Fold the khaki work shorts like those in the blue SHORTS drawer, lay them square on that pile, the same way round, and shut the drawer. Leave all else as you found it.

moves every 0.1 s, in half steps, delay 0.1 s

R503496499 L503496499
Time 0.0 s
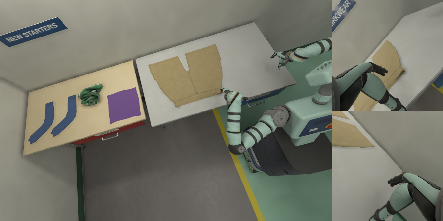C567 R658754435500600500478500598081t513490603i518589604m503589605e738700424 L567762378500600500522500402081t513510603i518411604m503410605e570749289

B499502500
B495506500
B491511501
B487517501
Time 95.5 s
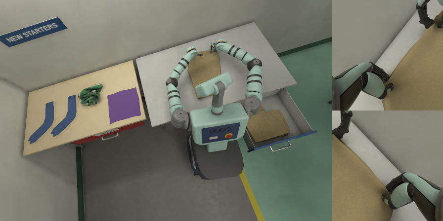C567 R563792506498600504481496598003t513537601i517552604m503553603e620747427 L516792497500600504510504401001t514463600i517450604m503448603e475762412

R504508495t503519490 L498506495t502483492i500517493
Rm501493498 L498506495t502482491i500518493
R504508495i500483494 Lm501507498
Rm501492498 L497506497i501519492m501508497
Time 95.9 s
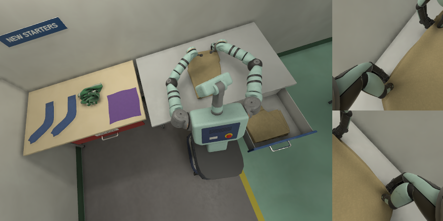C567 R564792506498600504481496598003t513537601i517552604m503553604e621747427 L516792496500600504510504401001t513463601i514450604m503449604e474762412

R503508497t503520490 Lt503481490
hold
Ri499483493m500492497 Lt501480490
Rt502521489
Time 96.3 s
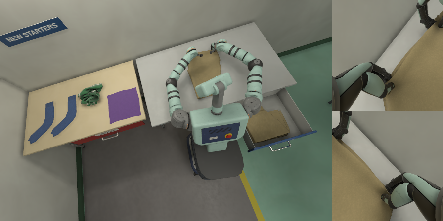C567 R564792505498600504481496598003t513536602i517552604m503552604e621747427 L516792496500600504510504401000t516463601i521451604m503450604e474762412

Ri499482493 Lm499508497
hold
Rt503521489 L501508498
hold
R503506499 L499506497
R503502497m500491497 L499502497
R502496495501502498500 L500494496500500500500
R503484493503502499500 L501484492502500501500t501479489
R505472489504500500500 L501472487504500500500i495518492
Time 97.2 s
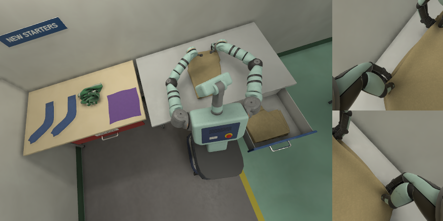C567 R564792505499600504481496598003t513536602i516551604m503551604e622746426 L516792496499600504510504401000t516463601i521451605m503450604e473762412

R505464485506500501500t503522488 L501462483506500501500
R504460482506500501500i500482492 L502460481506500501500m501507497
R504462482508502501500 L502462481509500500500i495519492
R502466481508502501500 L502466481511500500500m501507497
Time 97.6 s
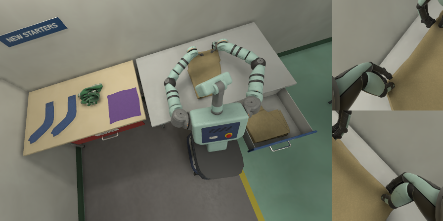C567 R565784502498600509482490598002t512536602i514551604m503551604e626742425 L517784493499600509510509401000t516463602i522451605m503452604e470760411

R504466480511500500500i504483493 L503466479511500500500t501479489i496520491
R508464477513500501500 L502466477513500501500i501522490m500506497
R507466475514500504500i502482493 L502468475512500503500t503478488
R505468474514500504500t502523488 L503468473513500501500
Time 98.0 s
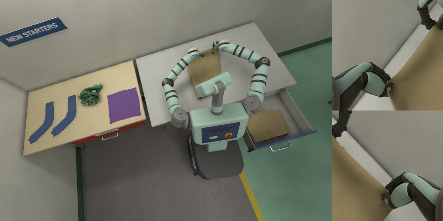C567 R565778499498599517482483597002t514536602i519551605m503551604e631740423 L518778490499598517510517402000t515462602i518450606m504453603e467760411

R505472474512500503500t502523488m501492496 L506472472513500501500m501506497
R504474471511500500500i498482492m501491496 L504476471513500501500
R506478472511500500500t503523488 L504478471511500500500
R506480472510500502500e518492488 L505480474510500502500e491496496
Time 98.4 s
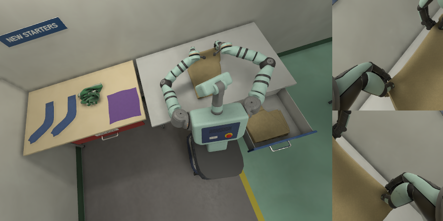C567 R567772494496596527482473595002t514536602i517551605m504551604e637738420 L519771484498596527509528404000t515462602i518450606m504453603e463760410

R505486478508500501500 L503486479508498501500
R503490484i501481492 L501490483504500500500
R501496492502500501500
hold
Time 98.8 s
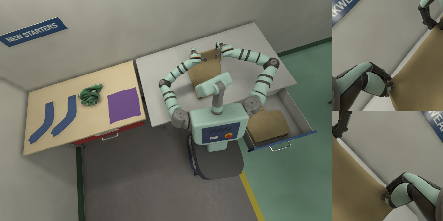C567 R567768489495594533483467593002t513536602i515551605m504551604e640736417 L520768480497594533509534406000t515462602i518450606m504453603e461759409

L499498497
hold
hold
hold
hold
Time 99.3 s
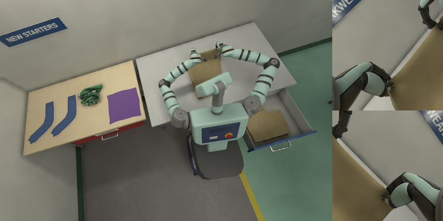C567 R567768489494594533483466592002t512536602i514551605m504550604e641736417 L520768480497594533509533406000t515462602i518450606m504453603e461759409

R500500504498500499500 L497500503
R498502510496500498500 L496504509496498500500
R497508516492500499500 L494508515494498499500
R497510523490500498500 L493510521491500500500
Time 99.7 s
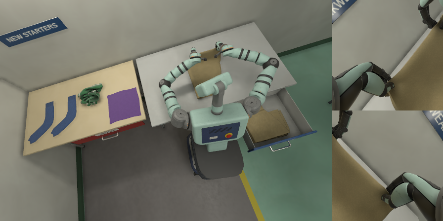C567 R567770491495595530482469593002t512536602i514551605m504550604e639737418 L519770482497595531510531405000t515462602i518450606m504453603e462759409

R493514525490500498500 L491514525489500500500
R495516526490502498500 L491516525489500500500
R496520524487502499500 L492518523489500500500
R496520524487500499500t504524487 L492520523487500499500
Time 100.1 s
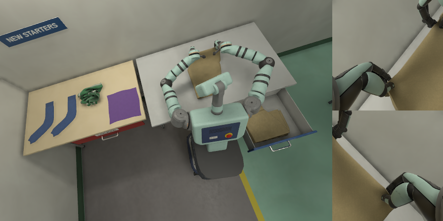C567 R566774497496598522482478596002t512536602i514550605m504550604e633738421 L518774488497597522510522403000t515462602i518450606m504453603e465759410

R495524522488500497500 L493524521487500499500
R496526520488500497500 L494526519490500498500
R496528518488500497500 L493526516490500498500
R496530518490500498500 L493528516489500500500
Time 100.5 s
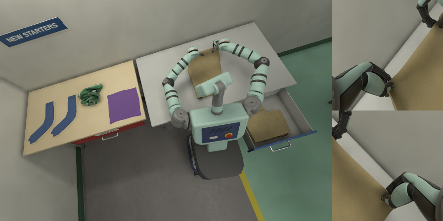C567 R565779501497599513481486597002t512536602i514550605m504550604e629740424 L517779492499599514510514402000t515462602i518450606m504453603e468759411

R497530516490500498500 L494528515489500500500
R498528514492500499500 L494528513492500499500
R498528510495502498500 L495526511494500499500
R499524508495502498500 L494524508494500499500
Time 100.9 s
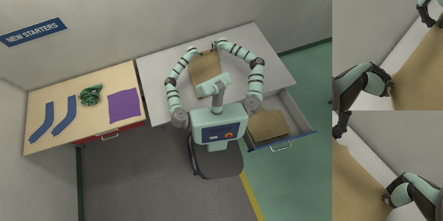C567 R564786505499600506481493598002t512536603i514550605m504550604e623744426 L516786495499600507510507401000t515462602i518450606m504453603e472760412

R499518506495500498500 L496518505496500500500
R500512504 L496512500
R500506500 L496506498
R501502498500500500500
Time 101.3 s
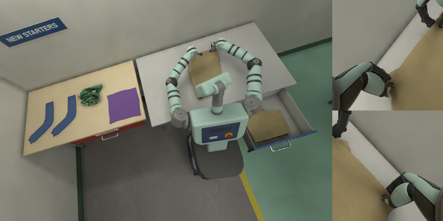C567 R563790506500600503481497598002t512535603i514550605m504550604e620746427 L516790497499600504510504401000t515462602i518450606m504453603e474761412

hold
hold
L498498499496502500500t501481490i499520491m500505498
L498494499494506499500t499492496i499512495m500501499
L498494499496506500500t498510502i501498499m499492501
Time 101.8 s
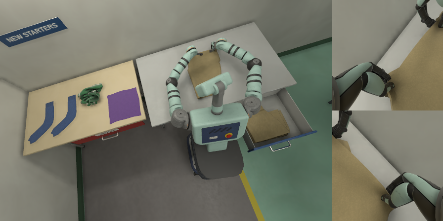C567 R563790506500600503481497598002t512535603i514550605m504550604e619746427 L516790497500600502509502400000t515462602i516450606m504454603e475761412

L496494498497506501500t498510503i502499500m500495502
L496494498496510498500t497517503i501492500m500490502
L497496501496514498500t498510501i500496500m500497501
L499496502497518501500t499509500i500493500m500493500
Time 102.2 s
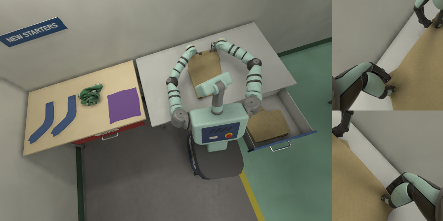C567 R564790506500600503481497598002t512535603i514550605m504550604e620746427 L515789497500600499502499400017t513475605i518446605m504445605e476760412

L499498502497520501500t500501500i500499500m500500499
L499498502497518501500t500504500i500495500m500495500
L499498502498514499500t501509500i500491500m500491500
L498502499498508499500t500514500i500485500m500485500
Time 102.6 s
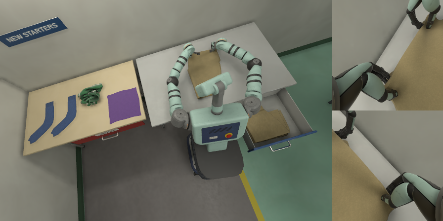C567 R564790506500600503481497598002t512535603i514550605m504550604e620746427 L515790498499600497489497401025t512479605i518442605m504442605e477759413

L499508497t500513500i500487500m500487500
hold
L500500496
hold
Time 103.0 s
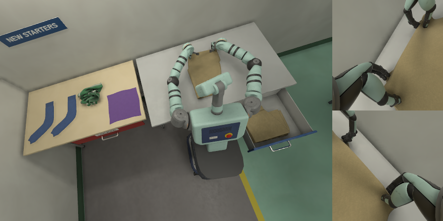C567 R564790506500600503481497598002t512535603i514550605m504550604e619746427 L515791499499600496486496401054t512494605i518427605m504427605e477759413

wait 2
L500498496
L500500496
hold
L500500496
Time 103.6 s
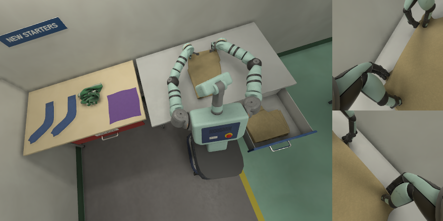C567 R564790506500600503481497598002t512535603i514550605m504550604e619746427 L515791499499600496486496401056t512495605i518427605m504426605e477760413

hold
Lt500501500
L499500497
hold
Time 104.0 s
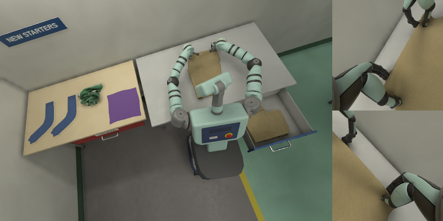C567 R564790506500600503481497598002t512535603i514550605m504550604e619746427 L515792499499600496486496401056t513495605i518426605m504426605e477760413

hold
L500500496t500501499
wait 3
L497500497500498500500
L497500497500494500500
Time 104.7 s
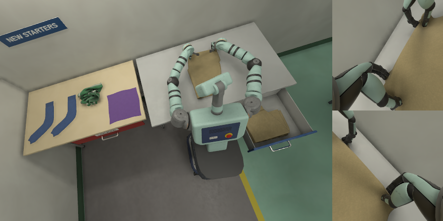C567 R564790506500600503481497598002t512535603i514550605m504550604e619746427 L515792499499600497486497401057t513496604i518426605m504426605e477760413

L495500498500488500500t500500501
L493500497500486500500
L494500495500484500500
L493500497500484500500i499500500
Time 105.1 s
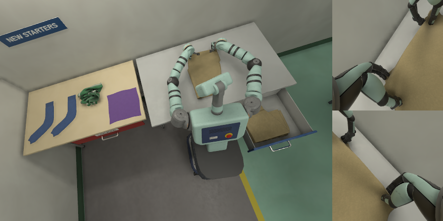C567 R564790506500600503481497598002t512535603i514550605m504550604e619746427 L514792499500600497496497400056t513495605i518426605m504426605e477760413

L495500498498484499500
L495500498498484499500
L494500495500484500500m499500500
L494500495500484500500
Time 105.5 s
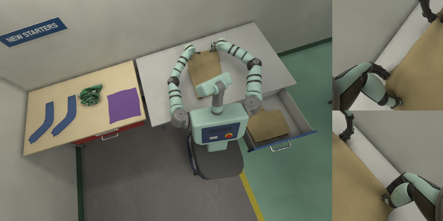C567 R564790506500600503481497598002t512535603i514550605m504550604e619746427 L513792499501600497508497400057t513495605i517426605m504426605e478760413

L493500497500484500500
L493500497500484500500
L494500495499484502500
L494500495499484502500t500499499
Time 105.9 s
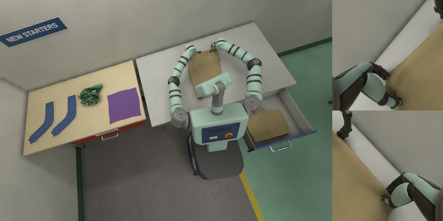C567 R564790506500600503481497598002t512535603i514550605m504550604e619746427 L512792499501600497520497402057t513495605i517426605m503426605e479760413

L494500495500484500500m500499500
L494500495500484500500i500499500
L492500494500486500500
L494500495500490500500m501500500
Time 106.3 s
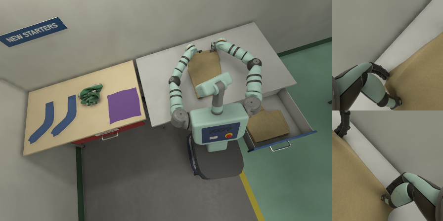C567 R564790506500600503481497598002t512535603i514550605m504550604e619746427 L511792499501600497530497405056t513495604i518426605m503426605e480759413

hold
Lt500501501
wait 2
L499502497502500501500
L500502496504502502500
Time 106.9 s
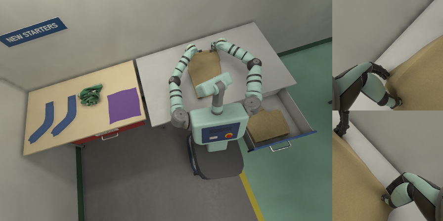C567 R564790506500600503481497598002t512535603i514550605m504550604e619746427 L511792499501600497532497405057t513495605i518426605m504426605e480759413

L500502496504502502500
L499504497504502502500
hold
L498506495
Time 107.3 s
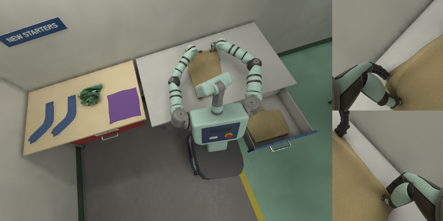C567 R564790506500600503481497598002t512535603i514550605m504550604e619746427 L511792499500600500530500405057t512495605i518426605m504426605e479760413

hold
Lt500499500i500503500m500503500
Lt500495500i500505500m500502500
L500504496t501482499i500512500m500506500
L501504494t502470495i500519498m500510499
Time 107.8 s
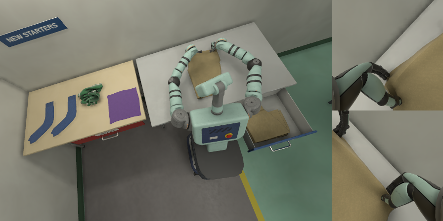C567 R564790506500600503481497598002t512535603i514550605m504550604e619746427 L511792498500600500530500405050t512492605i518431605m504428605e479760413

L499506493502502501500t503467492i500520496m500512498
L498506495i500516496m500513498
Lt501488496i500508498
L501500494t500500501i500502500m500503500
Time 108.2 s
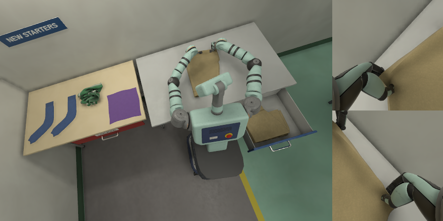C567 R564790506500600503481497598002t512535603i514550605m504550604e619746427 L511793498500600500529500404008t514466600i518447603m504443603e478761413

Lt499510504i500496502m500497502
L501500494500502500500t499518504i500491502m500494502
L499500493t499516504i500493502m500497502
L500502491t499515503i500494502
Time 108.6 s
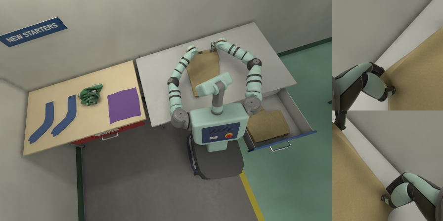C567 R564790506500600503481497598002t512535603i514550605m504550604e619746427 L512792497499600501529501404023t513475603i518440605m504439605e477761412

L501504492i500499501m500502500
L501506494500502500500
L501506494t499503501i500504499m500504499
L501506494t500496500i500506499m500502500
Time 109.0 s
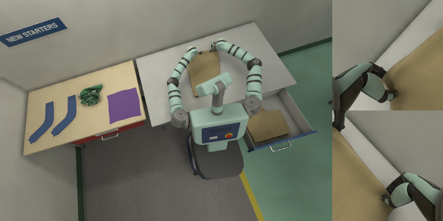C567 R564790506500600503481497598002t512535603i514550605m504550604e619746427 L512792496499600501528501404026t513479604i518440606m504441605e477762412

L501506494t501486497i499512497m500505499
L501506494500502500500t503476492i499517495m500507498
L501506494t503473488i499518493m500510496
L499502493t503479490i500515494m500508497
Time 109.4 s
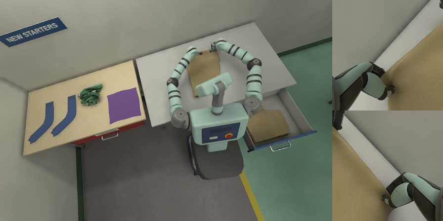C567 R564790506500600503481497598002t512535603i514550605m504550604e619746427 L513793495499600501527501404005t513466601i517450604m504447604e476762412

Lm500507497
L498504495i499515494
L501504494500502500500t503482492i498516494m500507498
L501504494t503481491
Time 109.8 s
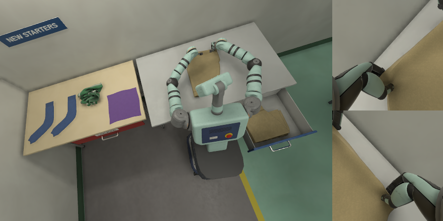C567 R564790506500600503481497598002t512535603i514550605m504550604e619746427 L513793495499600501527501404003t513464601i518449604m504449603e475763412

L499504493i500517493m500507498
L499506493t503480490i499519492m500508497
L501506494500502500500t503480490
Li495517493m500509497
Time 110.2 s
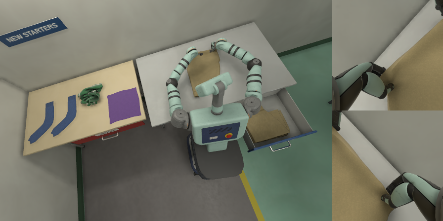C567 R564790506500600503481497598002t512535603i514550605m504550604e619746427 L513793494499600501525501403001t514465602i525453604m503449604e475763412

R501498498 L500504496500500500500t502479489i492514494
Lt503478489i492515494m501510496
Li494517493
Li496518492
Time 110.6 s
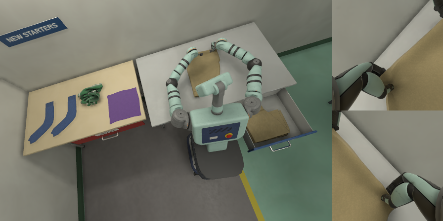C567 R564790506500600503481497598002t512535603i514550605m504550604e619746427 L513792494499600501525502403001t511464602i519451605m504450605e474763412

Lt505478489m500510496
L499506497i495518492
Lt505477488i498519491
R499498497 Li498519491
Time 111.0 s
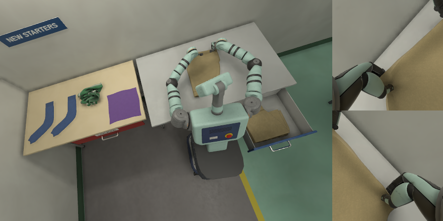C567 R564790506500600503481497598002t512535603i514550605m504550604e619746427 L513792494499600501525502403001t511465602i518452605m503451605e475763412

R497492497 L497500497502500501500
R498486495502502501500 L496492494504500502500t506476488m501510495
R498476490505502502500 L498480490506502501500i498519491
R499468487508502501500e508484497 L500466489508502501500
R499466482510502502500 L500460485510502502500
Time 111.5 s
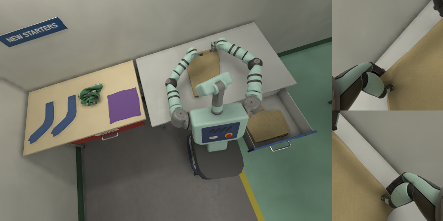C567 R563787505499600506482494598002t512535603i514550605m504550604e622744426 L513790494499600505525505403001t511464602i519452605m504451605e472763411

R499468482510502502500 L501462483510502502500
R499470482508504501500 L501466483510502502500
R502474481508502501500 L501470483510502502500i498520490
R503480484508502501500 L501476483508502501500
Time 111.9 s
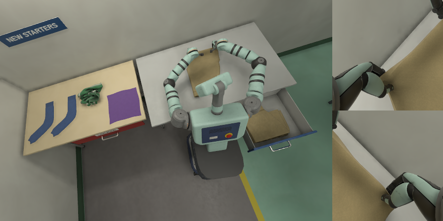C567 R563781503498599513485487598002t512535603i514550605m504550604e625741425 L513783491497599512523513404001t511464602i518451605m504451605e469762411

R500486485 L499482487506502501500
R500492491502500501500 L499490493
hold
hold
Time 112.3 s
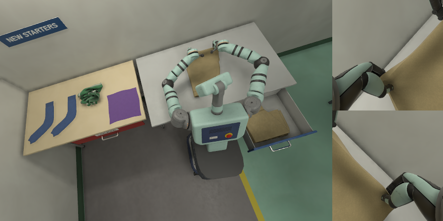C567 R564778500497598517485483597002t512536603i514550605m504550604e628740424 L513779489496598517522517404001t511464602i518451605m504451605e467762410

hold
L500496496
hold
hold
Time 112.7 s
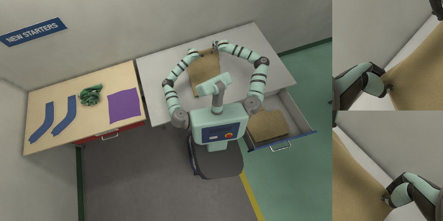C567 R564779500497599517485483597002t512536603i514550605m504550604e628740424 L513779489496599517522517404001t511464602i518451605m504451605e467762410

R500486489504500500500 L500490491504500502500
R503478479509500500500 L500484485508500501500
R505472469513500501500 L503478477512502503500
R506470461517500501500 L504476471515502505500
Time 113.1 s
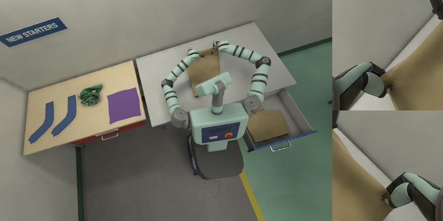C567 R564775497496597523485477596002t512536603i514550605m504550604e632738422 L514777487495597522521523405000t511464602i518451605m504451605e465762410

R507474459517500501500 L505482469518502504500
R506482461516500503500 L505488469518504504500
R505490469514500502500 L502490475514504504500m500511495
R502494477510500502500 L501494483508502501500
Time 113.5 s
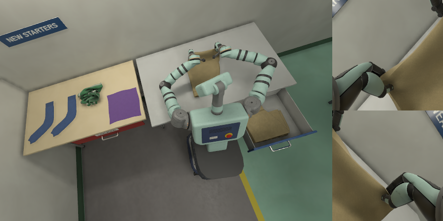C567 R566771490495593536486464592002t512536602i514550605m504550604e639738418 L515774481493593535517536408000t511464602i518451605m504451605e461765408

R499496487 L500496489504500500500
hold
hold
hold
hold
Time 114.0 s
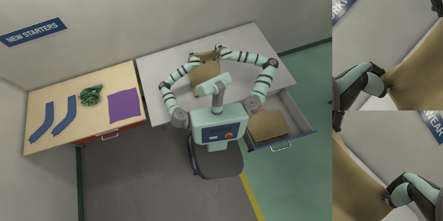C567 R566771488494593537486463592002t512536602i514550605m504550604e640738418 L515774480493593537517537409000t511464602i518451605m504451605e460766407

R501496498
R500498500
hold
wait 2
B496500501
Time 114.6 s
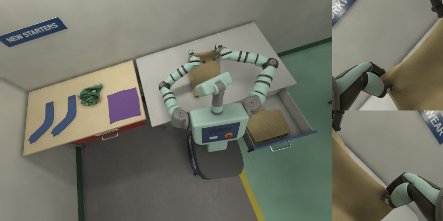C567 R566771489494593537486463592002t512536602i514550605m504550604e640738418 L515774480493593537517537409000t511464602i518451605m504451605e460765407

B484499500
B469499500
B457499500
B451498500
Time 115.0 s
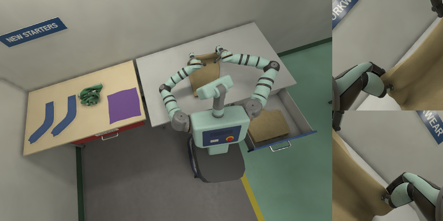C567 R567772480494593537486463592002t512536602i514550605m504550604e641738411 L516774472493593536517537409000t511464602i518451605m504451605e461765400

B453498500
B461499500
R499506508 B474499500
hold
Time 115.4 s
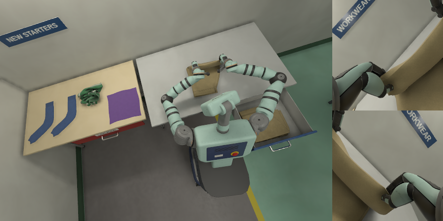C567 R571771459494593537486462592002t512536602i514550605m504550604e644738389 L520773450493593537517538409000t511464602i518451605m504451605e465766378

hold
hold
hold
hold
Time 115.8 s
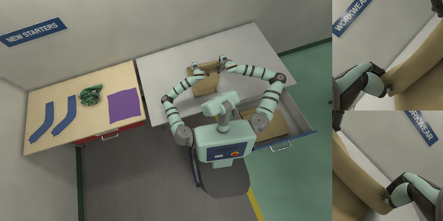C567 R571772460494593537486463592002t512536602i514550605m504550604e644738389 L520774452493593536517537409000t511464602i518451605m504451605e465766378

hold
hold
hold
hold
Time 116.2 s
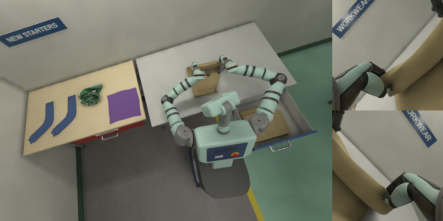C567 R571771459494593537486463592002t512536602i514550605m504550604e645738389 L520774451493593537517537409000t511464602i518451605m504451605e465766378

hold
R500498489502500501500 L500498491502500501500
R501502483504500500500 L502500486504502500500
R503506477506498501500 L502504481506502501500
